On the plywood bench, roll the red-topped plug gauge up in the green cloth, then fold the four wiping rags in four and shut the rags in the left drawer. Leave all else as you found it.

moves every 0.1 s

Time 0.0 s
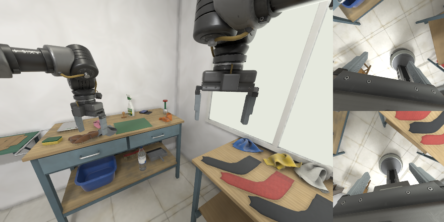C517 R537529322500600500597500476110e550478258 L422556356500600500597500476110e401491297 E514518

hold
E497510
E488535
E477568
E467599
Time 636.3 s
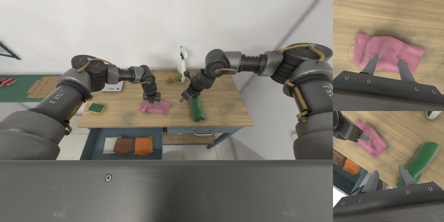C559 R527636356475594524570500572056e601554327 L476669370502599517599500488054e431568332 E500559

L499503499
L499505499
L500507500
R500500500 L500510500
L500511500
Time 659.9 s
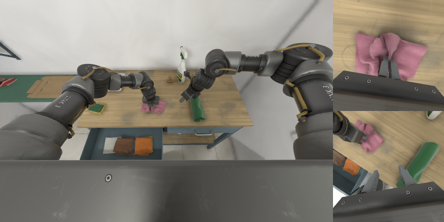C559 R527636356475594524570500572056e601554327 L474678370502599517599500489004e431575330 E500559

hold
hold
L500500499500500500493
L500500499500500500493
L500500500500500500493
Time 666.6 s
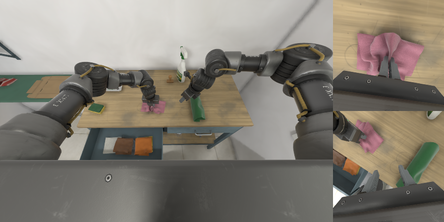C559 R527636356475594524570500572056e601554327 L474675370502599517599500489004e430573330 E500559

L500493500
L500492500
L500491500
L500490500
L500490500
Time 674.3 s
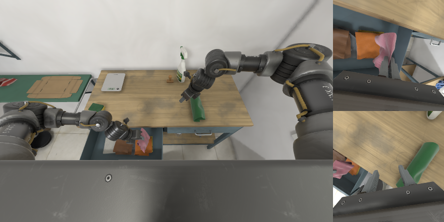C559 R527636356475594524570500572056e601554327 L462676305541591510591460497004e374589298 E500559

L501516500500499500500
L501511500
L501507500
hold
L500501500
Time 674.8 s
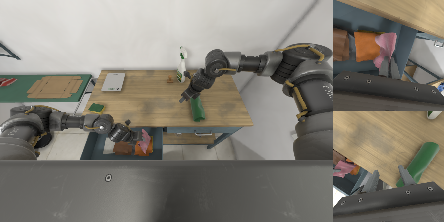C559 R527636356475594524570500572056e601554327 L462681305540591510591460498004e375592297 E500559

hold
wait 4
L502501499
L505501499
L508502499
L511503500e510505506
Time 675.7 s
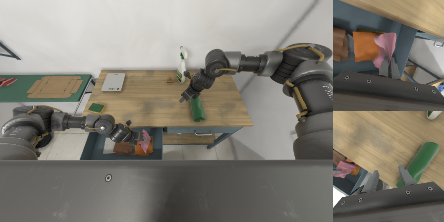C559 R527636356475594524570500572056e601554327 L463681305540591510591460498004e376593297 E500559

L514506499e513507507
L516507499501500500500e514509507
L515509499e513510504
L512509499e511509502
L509509500500500499500e508508500
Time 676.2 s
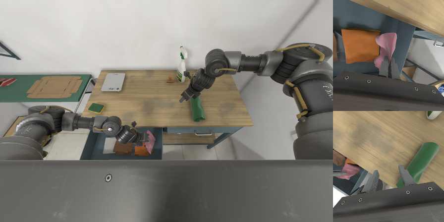C559 R527636356475594524570500572056e601554327 L471685304540591511591460498004e383598300 E500559

L507510500500500498500
L504510500
L500508500500500498500
L497506499500500498500
L495505500
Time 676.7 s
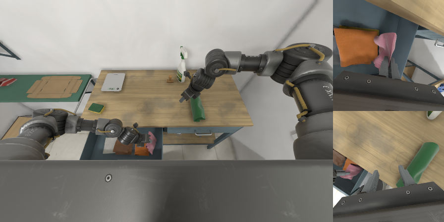C559 R527635356475594524570500572056e601554327 L472689304543590511590457498004e383601298 E500559

L493504500500500498500
L492502500
L490501500500500498500
L489501500
L489501500500499499500
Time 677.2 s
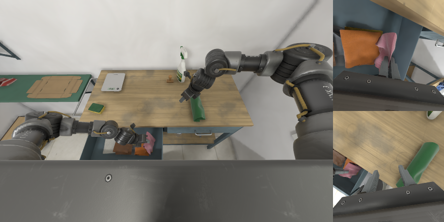C559 R527635356475594524570500572056e601554327 L468691304545588511589455498004e379600295 E500559

L490501499500500499500
L491500499500500499500
L492500500500500499500
L494500501
L496500501
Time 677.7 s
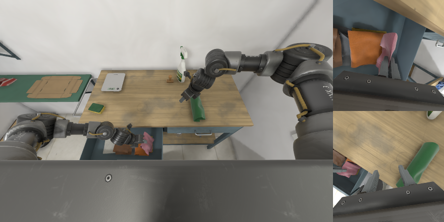C559 R527635356475594524570500572056e601554327 L463691304547588511588453498004e375599292 E500559

hold
hold
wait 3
L499500499
L497500499500500499500
L495501500
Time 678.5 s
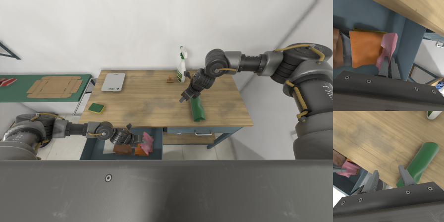C559 R527636356475594524570500572056e601554327 L463691304547588511588453498004e375598291 E500559

L493502500500500498500
L491503500500500498500e494496496
L489504500500500497500
L490504500500500497500
L490505499500500497500
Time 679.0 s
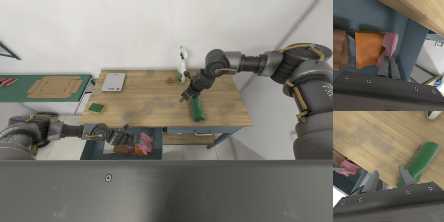C559 R527636356475594524570500572056e601554327 L458693304550586511586449498004e371597289 E500559

L490506499500500497500
L490506500500500497500
L491507500500500497500
L491507500500500497500
L492507499500500497500
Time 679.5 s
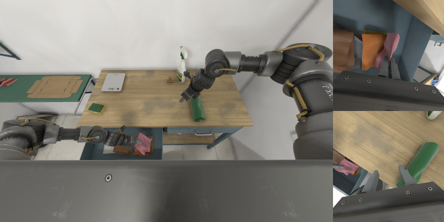C559 R527636356475594524570500572056e601554327 L454696304555583511584445498004e369597285 E500559

L492508500500500497500
L493508500500500497500
L493508500500500498500
L493508500500500498500
L494507500500500497500
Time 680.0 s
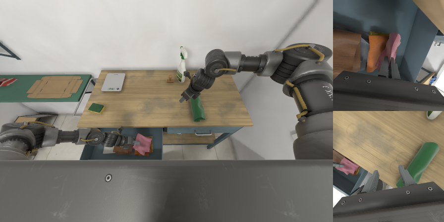C559 R527636356475594524570500572056e601554327 L450700304558580510581441498004e368599282 E500559

L494508500500500497500
L494508499500500497500
L495508499500500497500
L496507500
L497506500500500498500
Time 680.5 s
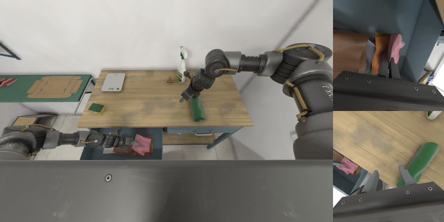C559 R527636356475594524570500572056e601554327 L447704304562578510578438498004e368601280 E500559

L497506500500499498500
L497506500500499497500
L497505500500500498500
L498503500
L499502500500500499500
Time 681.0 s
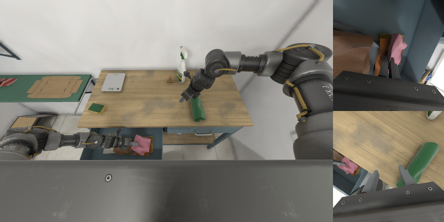C559 R527636356475594524570500572056e601554327 L446707304565575511576435498004e369602279 E500559

hold
hold
hold
hold
L501500500500500500504
L502500500
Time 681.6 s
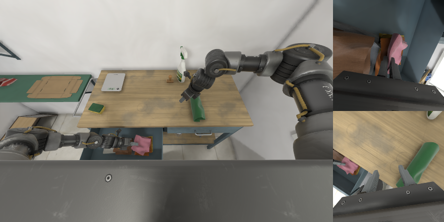C559 R527636356475594524570500572056e601554327 L446707304565575511575434498006e369602279 E500559

L503499500500500500506
L503499500
L503499500500500500506
L502499500
L501498500500500500507
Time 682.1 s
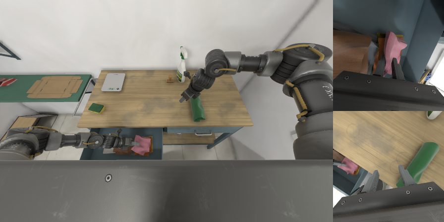C559 R527636356475594524570500572056e601554327 L447707304565575511575434498025e369603279 E500559

hold
L500498500500500500508
hold
L500498500
L498498500e499496503
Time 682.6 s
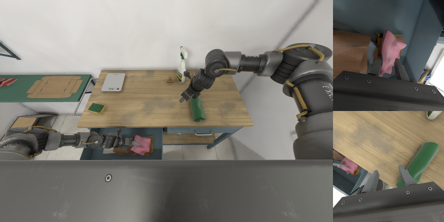C559 R527636356475594524570500572056e601554327 L447706304565575511575434498034e369602279 E500559

L494497500
L491497500
L489497499
L488496500
L488496500
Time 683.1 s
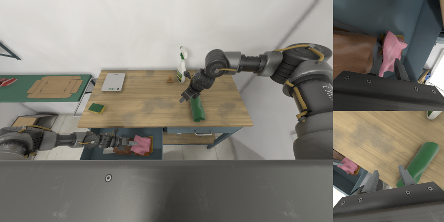C559 R527636356475594524570500572056e601555327 L442704304565575511575434498034e367599279 E500559

L488496500
L488496500
L488494500
L489491499500500501500
L490488500500500502500
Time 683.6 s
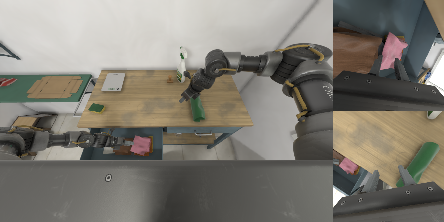C559 R527636356475594524570500572056e601555327 L436701304565576511576435498034e363596277 E500559

L491485500500500503500
L495482500499501503500
L498480499497502504500
L502481501497503504500
L503485500497503503500
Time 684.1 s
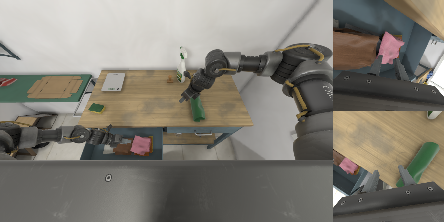C559 R527636356475594524570500572056e601555327 L435692304560580507580440498034e359589278 E500559

L503489500497502502500
L502493500498502502500e501493509
L501496500499501501500
L501499500
hold
hold
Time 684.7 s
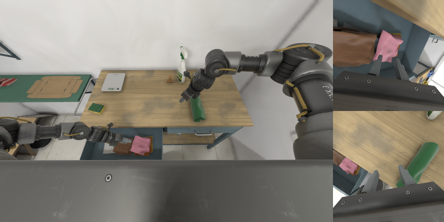C559 R527636356475594524570500572056e601554327 L436689304559581504581441498034e359586280 E500559

R498501498 L497495499501501501500
R494502495499501500500 L494490499502502501500
R489504491497502500500 L488482497503503502500
R484505488496504501493 L483475495505505504500
R478508484495505501500 L478468493507507505500
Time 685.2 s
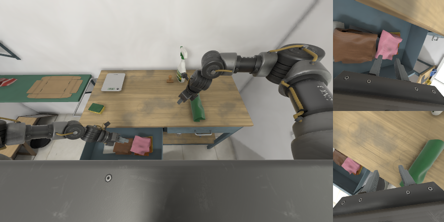C559 R524637354476594522571502570056e597556328 L432684303557582504582443494034e354580277 E500559

R474510479494506502500 L476465490509509506500
R470512475493507502500 L476468486511511508500
R468513473493508502494 L479474483512512509500
R467513472493507502500 L483482480512512509500
R469513472493507502500e470512504 L486488478513512509500
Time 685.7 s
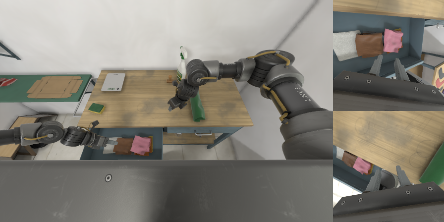C559 R508643341475596514579512560043e585562331 L420669296546588511585460467034e346567264 E500559

R470512472493507502500 L488491475513513509500
R471512473494507501495 L490493473513513509500
R472512473494506501500 L491494472513512509500
R472513473494506502500 L493495471513512509492
R473513475494506502500 L495496472513512509500
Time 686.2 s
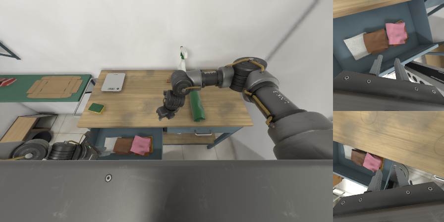C559 R493649328473596506585521548038e571569332 L415665283535591523580483443033e342562251 E500559

R474514475494506502496 L497498474513512509500
R475514476494506502500 L498500475514512509500
R476515477494506501500 L499501476514513509500
R477515478494506501500 L500503477513513509500
R477516478495505502493 L501504477513512510500
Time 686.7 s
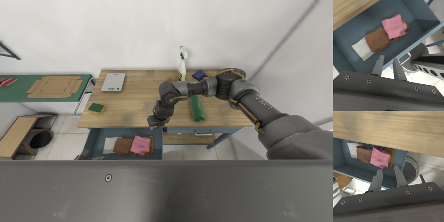C559 R481657316472596499589527536034e559579329 L415665270528589536566510426026e342566245 E500559

R477516478495505502500e481516492 L501507477514512510500
R478517479495505502500 L502508477514512510500
R479517480495505501500 L502510478514512510500
R480519479495505501500 L503511479514512509500e513535477
R481520479495506502500 L505512480514513509500e513530472
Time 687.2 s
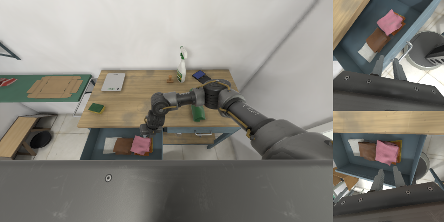C559 R470666305469595493591532526027e549588324 L415669258523583551545537419026e348584238 E500559

R482522480495506502500e490527484 L506513480514512509500e514527468
R484523480494505502500e492532480 L507516482513511509500e515526470
R486523481494505501500e495534477 L508519483512511508500e516524472
R489524483495505501500e497533476 L509522485511510508500e517522473
R490523484496505501500 L509524486510509507500e517520473
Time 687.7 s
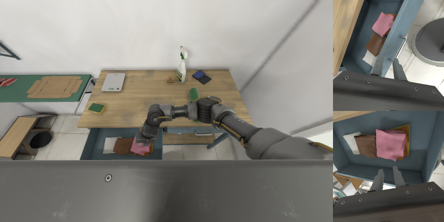C559 R462677296466593487592536513027e545603314 L419678249523574563522559423026e355596224 E500559

R491524485496505502500 L510525487509508506500e518518472
R491524486496504502500e498522481 L510526488508508506500e518516473
R494525488497503501500e500524478 L509524491506506505500e518514477
R496524490498503501500 L508521494505505504500
R498522493498503501500 L506515496504504503500
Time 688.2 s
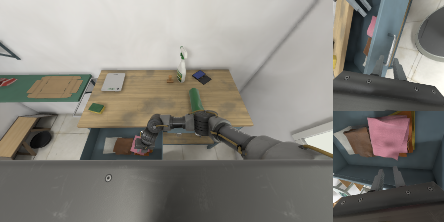C559 R458690289463591483592538505027e544614304 L423690245524567570507571430026e364604212 E500559

R500519495 L503509499503503502500
R500517497499501500500 L501506501502502502500
R500516497 L502505502
R500515497 L502505502501501501500
R501515497500501501500 L501504503501501501500
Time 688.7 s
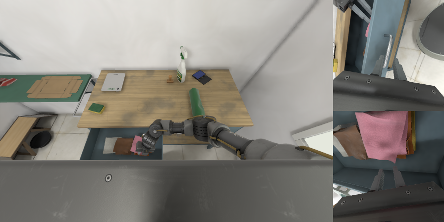C559 R458698287463591482592538503027e544617300 L424694245525565571502573432026e367607211 E500559

R501514498 L501503504501501501500
R501512499 L501502505
R501508499 L501501505
R501505499499500500500 L500501504
hold
